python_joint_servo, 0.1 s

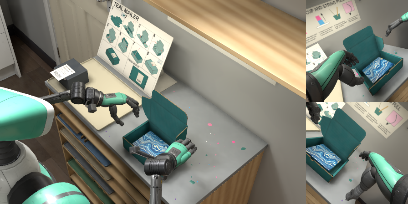R joints 26 40 -27 123 27 -67 30, 517 -137 965, 26 11 -96, 93 25 28, 96, tips 15 -24 115, 21 118 117, 4 119 118, -12 119 114, -28 113 96. L joints 26 48 -27 121 42 -51 33, 515 120 978, 24 -37 -90, -91 25 -34, 50, tips 15 -13 125, 21 -78 126, 4 -78 125, -13 -78 122, -27 -81 109. Torso joints 285. Base. Camera -103 -717 2083, 47 53 -70, 75 -66 1
right.servo_j([0.455, 0.696, -0.469, 2.140, 0.472, -1.175, 0.518])
right.gripper.move(0.096)
right.move_thumb(0.015, -0.024, 0.115)
right.move_index(0.021, 0.118, 0.117)
right.move_middle(0.004, 0.119, 0.118)
right.move_ring(-0.012, 0.119, 0.114)
right.move_little(-0.028, 0.113, 0.096)
left.servo_j([0.447, 0.830, -0.470, 2.112, 0.737, -0.895, 0.572])
left.gripper.move(0.050)
left.move_thumb(0.015, -0.013, 0.125)
left.move_index(0.021, -0.078, 0.126)
left.move_middle(0.004, -0.078, 0.125)
left.move_ring(-0.013, -0.078, 0.122)
left.move_little(-0.027, -0.081, 0.109)
torso.move(0.285)
base.move(0.000, 0.000, 0.000)

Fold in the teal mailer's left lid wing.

right.servo_j([0.442, 0.624, -0.575, 2.203, 0.175, -1.302, 0.640])
right.move_thumb(0.014, -0.024, 0.116)
right.move_middle(0.004, 0.119, 0.117)
right.move_little(-0.028, 0.116, 0.093)
left.servo_j([0.490, 0.959, -0.430, 1.935, 1.248, -0.787, 0.239])
left.gripper.move(0.046)
left.move_thumb(0.015, -0.016, 0.125)
left.move_index(0.021, -0.076, 0.125)
left.move_middle(0.004, -0.076, 0.125)
left.move_ring(-0.013, -0.077, 0.122)
left.move_little(-0.027, -0.079, 0.110)
